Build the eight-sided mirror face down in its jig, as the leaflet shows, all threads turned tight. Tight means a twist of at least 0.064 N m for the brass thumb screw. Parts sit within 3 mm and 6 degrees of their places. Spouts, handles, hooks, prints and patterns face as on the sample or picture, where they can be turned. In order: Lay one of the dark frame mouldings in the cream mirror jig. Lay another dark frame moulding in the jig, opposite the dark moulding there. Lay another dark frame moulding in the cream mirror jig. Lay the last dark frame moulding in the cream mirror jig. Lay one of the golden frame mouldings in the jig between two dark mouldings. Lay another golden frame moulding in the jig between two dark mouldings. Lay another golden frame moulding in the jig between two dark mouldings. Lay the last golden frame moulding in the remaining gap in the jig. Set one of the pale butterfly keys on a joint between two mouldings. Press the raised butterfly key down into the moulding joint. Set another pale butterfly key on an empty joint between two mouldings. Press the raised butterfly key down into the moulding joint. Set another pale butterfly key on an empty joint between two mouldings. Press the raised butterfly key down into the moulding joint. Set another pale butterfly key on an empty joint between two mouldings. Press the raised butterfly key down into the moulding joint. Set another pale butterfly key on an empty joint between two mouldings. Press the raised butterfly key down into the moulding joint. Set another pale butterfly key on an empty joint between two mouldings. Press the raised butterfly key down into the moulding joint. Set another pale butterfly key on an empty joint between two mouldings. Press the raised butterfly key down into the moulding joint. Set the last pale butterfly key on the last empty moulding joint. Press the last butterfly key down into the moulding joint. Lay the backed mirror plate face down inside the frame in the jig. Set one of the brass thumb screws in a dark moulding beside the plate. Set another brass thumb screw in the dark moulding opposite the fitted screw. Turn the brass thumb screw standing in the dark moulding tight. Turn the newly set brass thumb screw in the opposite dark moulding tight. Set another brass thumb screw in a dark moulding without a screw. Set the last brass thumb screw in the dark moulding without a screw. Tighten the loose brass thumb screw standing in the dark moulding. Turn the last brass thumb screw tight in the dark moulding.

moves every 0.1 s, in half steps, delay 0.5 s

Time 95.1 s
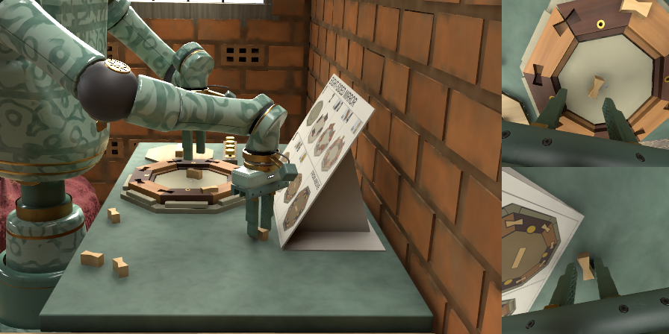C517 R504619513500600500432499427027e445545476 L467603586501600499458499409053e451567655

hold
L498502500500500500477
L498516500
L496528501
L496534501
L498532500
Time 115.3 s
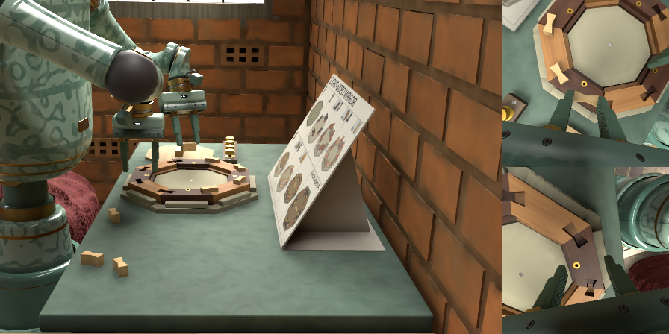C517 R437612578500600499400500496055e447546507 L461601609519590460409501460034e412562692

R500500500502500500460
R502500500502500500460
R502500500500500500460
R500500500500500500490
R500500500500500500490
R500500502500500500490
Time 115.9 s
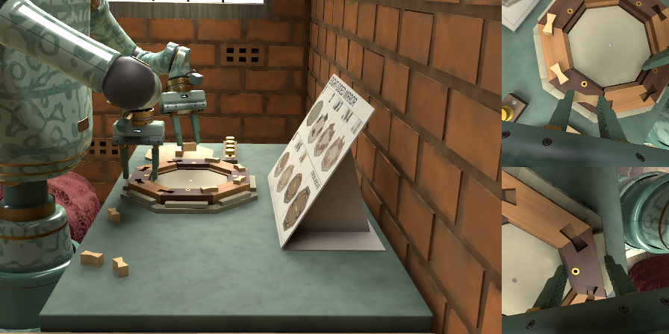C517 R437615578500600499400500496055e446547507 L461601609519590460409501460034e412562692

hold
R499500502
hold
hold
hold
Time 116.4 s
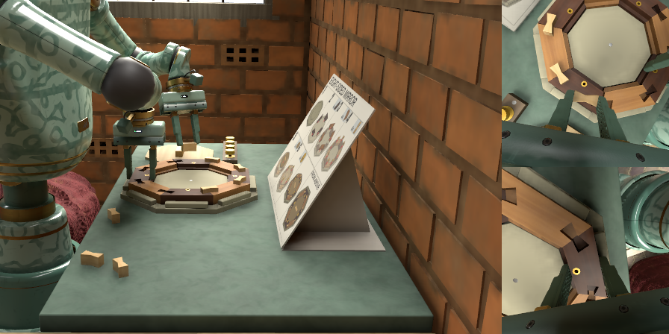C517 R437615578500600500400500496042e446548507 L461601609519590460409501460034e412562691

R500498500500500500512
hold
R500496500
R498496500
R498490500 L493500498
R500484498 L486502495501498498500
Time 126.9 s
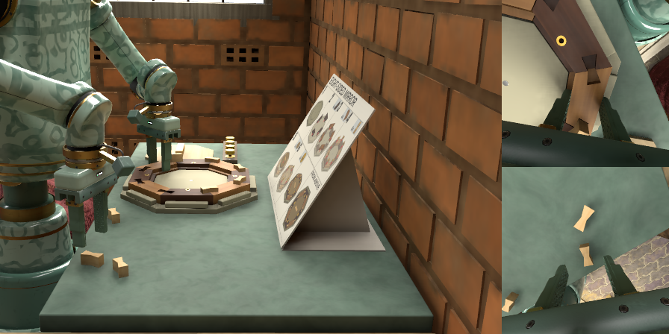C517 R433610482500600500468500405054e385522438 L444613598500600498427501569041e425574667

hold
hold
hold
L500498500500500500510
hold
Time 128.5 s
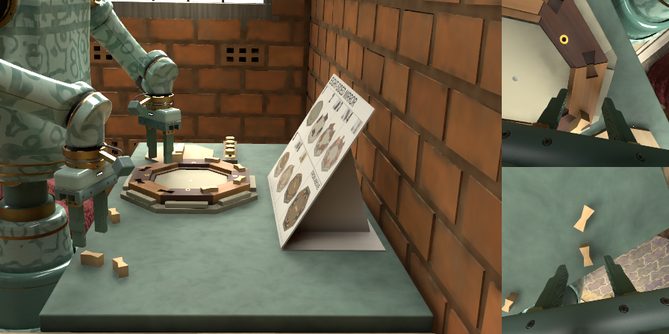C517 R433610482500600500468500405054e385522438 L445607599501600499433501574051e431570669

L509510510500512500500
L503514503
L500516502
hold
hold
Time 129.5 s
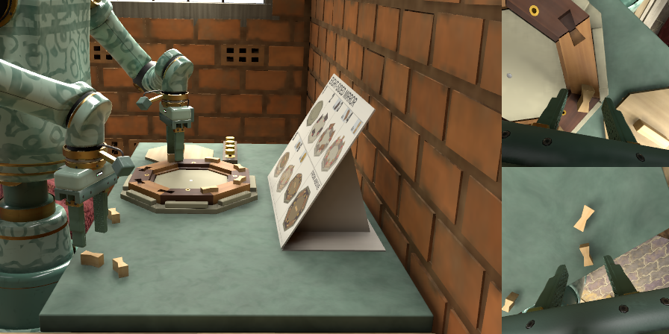C517 R433610482500600500468500405054e385522438 L453608606500600499459501591051e426570673

L500498498
L500500500
L500502500
L500504500
L500506500
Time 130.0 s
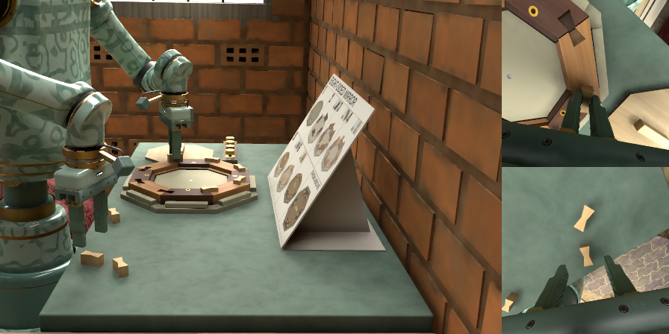C517 R433610482500600500468500405054e385522438 L453609606501600499459501591013e426570673

L498508500
L498508500
hold
hold
R500500500500500500477 L500504500500500502510
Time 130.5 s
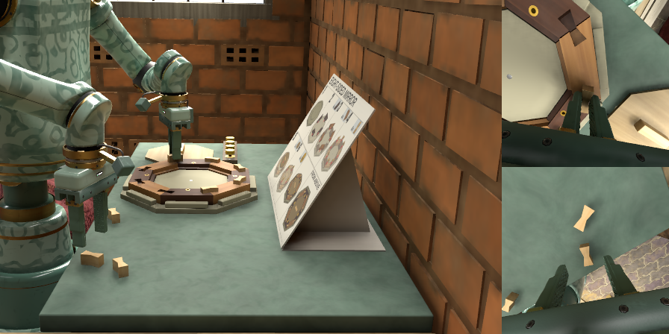C517 R433610482500600500468500405054e385522438 L453609606501600499459501591012e426570673

hold
L498502500
R500500500 L498494500e494504500
R500512498 L498484500e502498501
R501528496500502500500 L500478498
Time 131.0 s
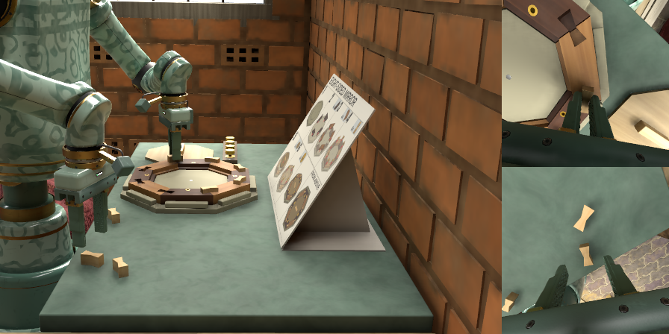C517 R433610482500600500468500405034e385522438 L453609606501600499459501591012e426570673

R501534496 L509482485
R500532498 L514492474
R500524500 L509504479
R500516500 L502514493
L498522500
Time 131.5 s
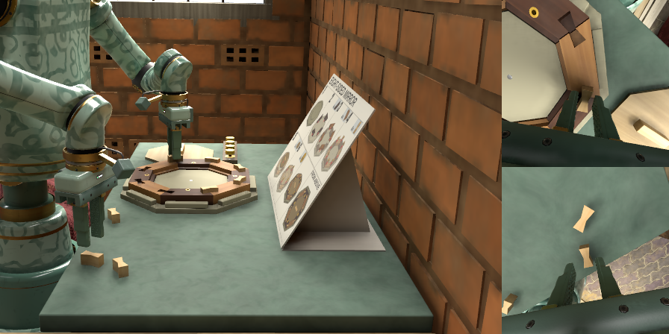C517 R433613481500600500468500405031e386523438 L453607606501600499459501591022e427570673

L497526503
L499528502
L499528502
L499530502498500500500
R502500501 L499528502
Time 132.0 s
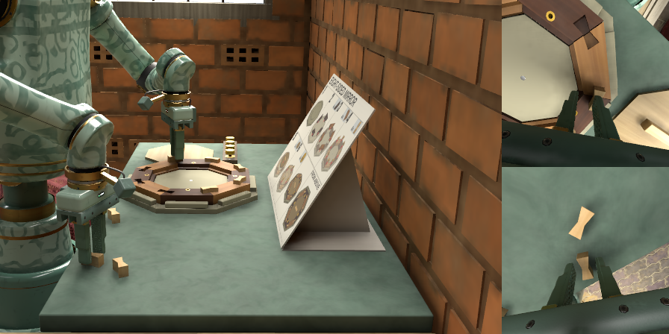C517 R433619481500600500467500406031e388525439 L455608602501600499459501591022e429570669

L499516502
L499506502e488508501
L498502500
hold
hold
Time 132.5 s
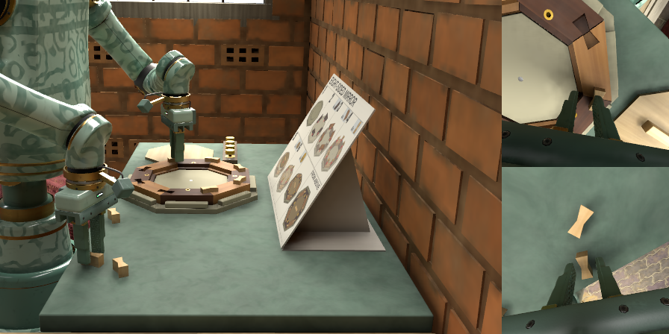C517 R432619481500600500467500406031e388525439 L455609602501600500459500591023e429571669

hold
L500500500500500500500
hold
hold
hold
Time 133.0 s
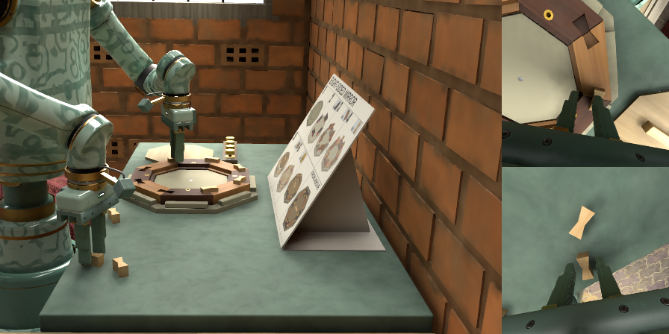C517 R433619481500600500467500406031e388525439 L455609602501600499459501591022e428571669

R498500500500500500469 L498500500500500500514
hold
hold
R500500500
R500498500
R500488500 L500496500
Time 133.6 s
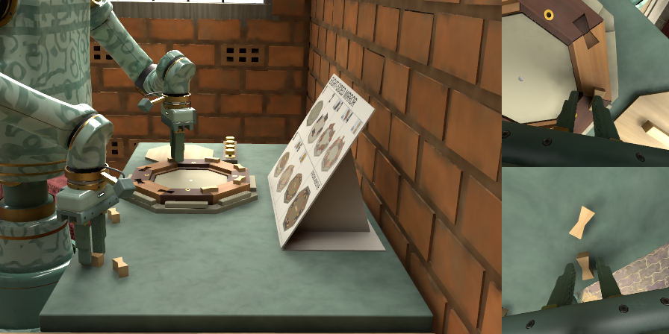C517 R433619481500600500467500406029e388525439 L455609602501600499459501591022e428571669

R500472500 L499490502
R502458508 L500488506500492498500
R504452517 L499488513500482498500
R509458537 L498488523500472500500
R516468554 L498490533500466500500
R522480571 L497494546500462500500
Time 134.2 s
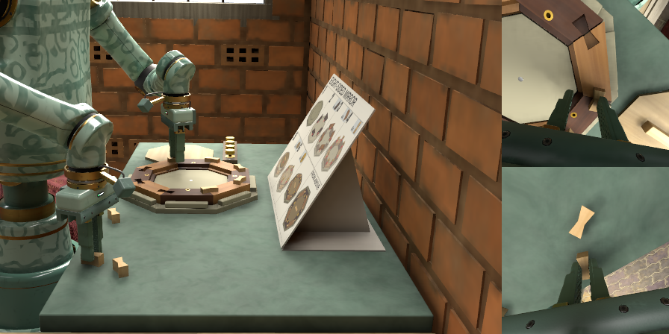C517 R433617481500600500467500405013e387524439 L455608602501600499459501591036e429571669

R525488580500502500500 L495498553498462500500e472486544
R527494588 L496498557500462500500e466486546
R527498590 L497498559500462500500
R527500590 L497500559500462500500
R528500592 L495500559500462500500
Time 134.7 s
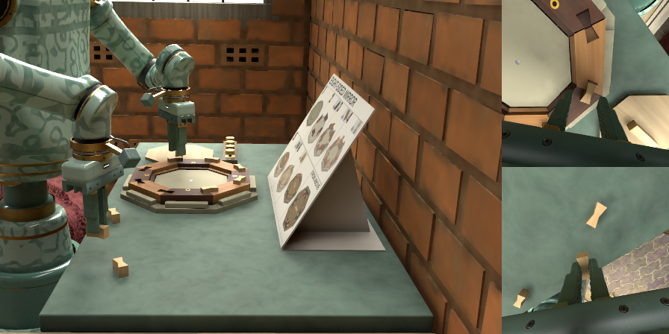C517 R436607490500600500467500406013e394524440 L454605608502600499440501580036e428567676

R528498592 L495500559500462500500
R528498592 L497500559500462500500
R527500590500502500500e579508575 L497500559500462500500
R529500590e571506577 L495502559500462500500
R526498586 L496506557500462500500
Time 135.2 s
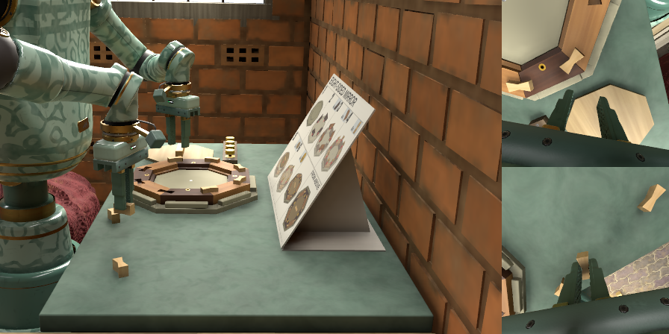C517 R443606514500600500466499406013e417532451 L453605623502600499416502554036e419561689

R525498580 L496508550500462500500e468470529
R519498565 L496508542500466500500e474476521
R515500550 L496506532500470500500
R509500529 L499502519502482500500
hold
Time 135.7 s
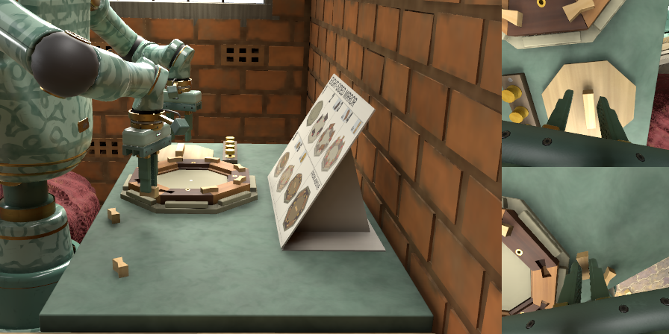C517 R451606538499600499465499406013e437535471 L452606639502600499402502522036e410551700

R500498500 L500500498500498500500
L498500499
hold
R498500500
R500510500
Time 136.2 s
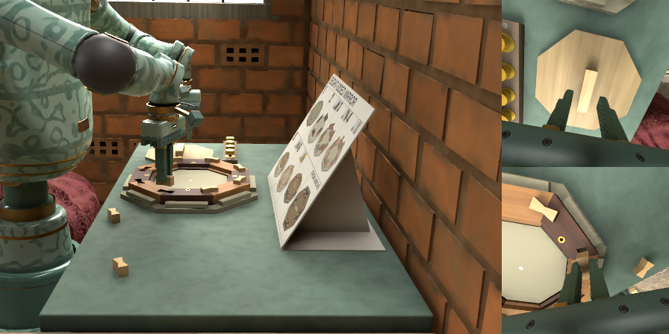C517 R455606551500600499465499406013e443536481 L452607647502600500400502497036e406546704

R500520500
R500522500
R500516500
R498514500
R498512500
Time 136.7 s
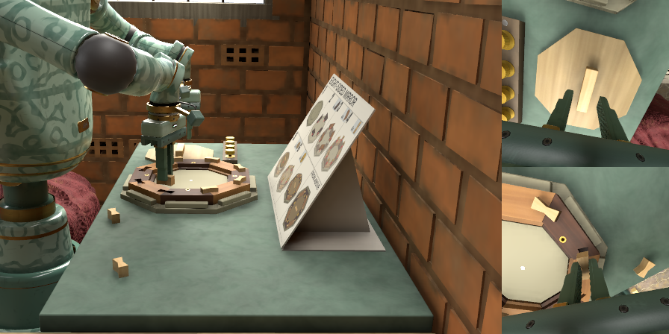C517 R455606551500600499465499406013e443536481 L452607647502600499400502496036e405546704

hold
hold
hold
R500504498500502500510
R500502498
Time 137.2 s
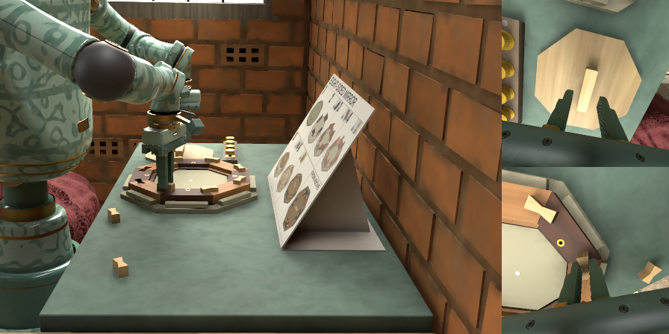C517 R455611551500600499465499406013e442539482 L452607647502600499400502496036e405546704

hold
R500494500
R500484500
R500478502
R506482515
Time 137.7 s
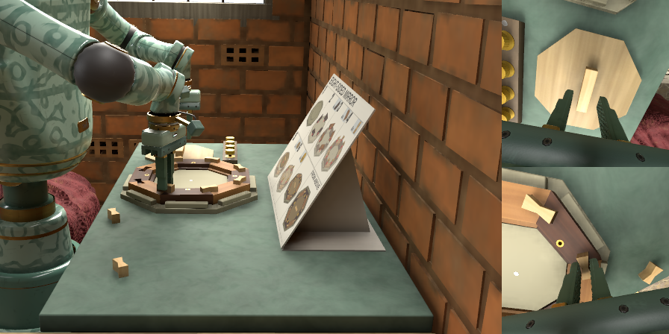C517 R455611551499600499465499406023e442539482 L452608647502600499400502496036e405546704

R509492529
R508504523
R502512508
R500520500
R500526498
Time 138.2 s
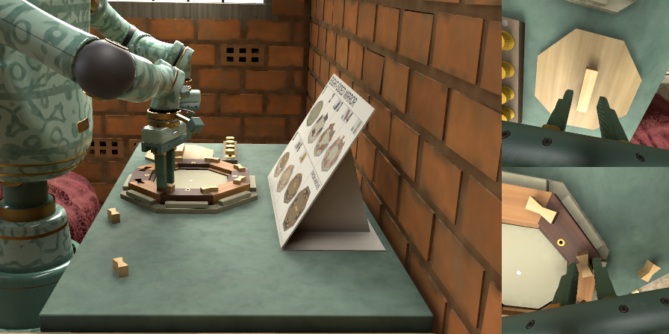C517 R455608552500600500465499406023e443537483 L452607647502600499400502496036e405546704

R500530498
R500528498 L502500500
R500528498
R500526498
R500516498
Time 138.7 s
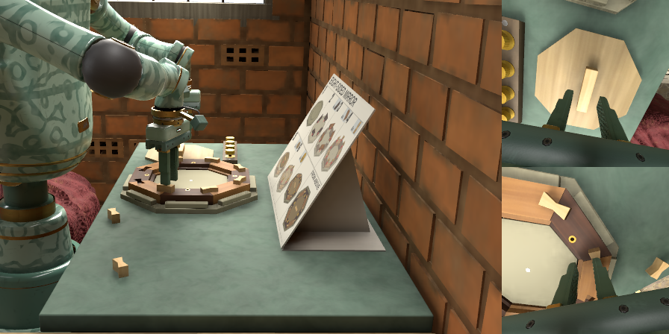C517 R456610556500600499465499406023e444539486 L452607647502600499400502496036e405546704

R500504498
R500502498
hold
hold
hold
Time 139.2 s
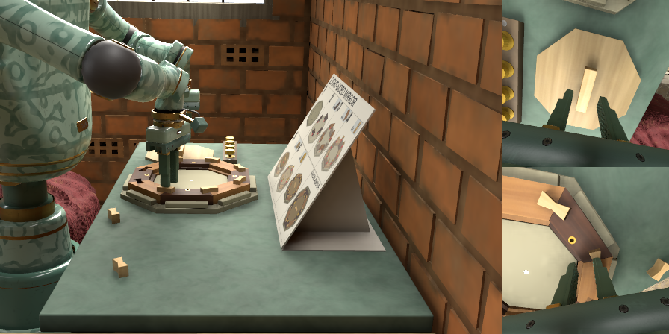C517 R456610556499600498465498406023e444539487 L452607647502600499400502496036e405547704

R498496500502498500508
R498490499502500500500
R497486488500506500500
R495486474500512500500
R494490454500518500500
